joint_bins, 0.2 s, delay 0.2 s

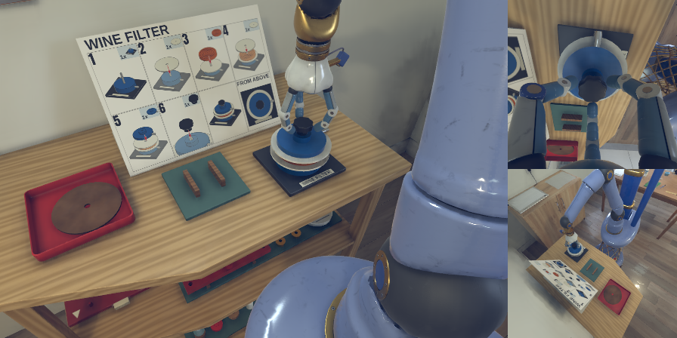R joints 47 19 20 110 -8 53 -170, 419 -212 122, 0 0 -100, -84 55 0, 48, tips 0 -32 146, 28 16 146, -28 16 147. Torso joints 453. Base. Camera 64 228 526, 54 -46 -70, -65 -76 0

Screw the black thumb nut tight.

151 138 160 128 109 134 130 38 128 134 124 119 123 122 137 123 122 128 128 128 128
